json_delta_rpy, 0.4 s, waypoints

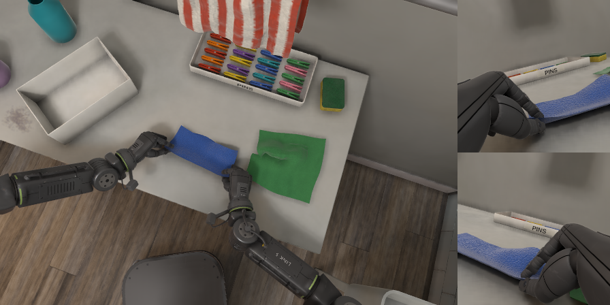R 451 -276 22, 60 31 -74, 78 -44 44, 0, tips 11 22 104, 16 31 101, 5 38 53, -9 36 47, -18 35 43. L 537 -127 24, 2 -68 -73, -79 44 -43, 0, tips 10 -31 105, 14 -42 105, 5 -37 54, -9 -36 48, -19 -35 44. Camera 269 -253 970, 24 -4 -97, -13 -99 1

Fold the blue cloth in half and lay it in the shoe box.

{"right": {"position": {"x": -1.4, "y": -0.2, "z": -1.6}, "rotation": {"roll": 0.0, "pitch": 0.1, "yaw": 0.0}, "thumb": {"thumb_x": 3.2, "thumb_y": 16.8, "thumb_z": -5.1}, "index": {"index_x": 2.0, "index_y": -8.8, "index_z": -5.9}, "middle": {"middle_x": 0.0, "middle_y": 0.0, "middle_z": -0.1}, "ring": {"ring_x": -0.4, "ring_y": -0.7, "ring_z": -0.2}, "little": {"little_x": 0.3, "little_y": 0.0, "little_z": 0.0}}, "left": {"position": {"x": 7.4, "y": -5.0, "z": -2.0}, "rotation": {"roll": 0.4, "pitch": -2.5, "yaw": -2.5}, "grip": 0.15, "thumb": {"thumb_x": 2.8, "thumb_y": 8.6, "thumb_z": -0.9}, "index": {"index_x": -1.9, "index_y": -15.8, "index_z": -0.2}, "middle": {"middle_x": 0.0, "middle_y": 0.2, "middle_z": 8.0}, "ring": {"ring_x": 0.0, "ring_y": 1.1, "ring_z": 5.9}, "little": {"little_x": 0.5, "little_y": 1.2, "little_z": 4.5}}}
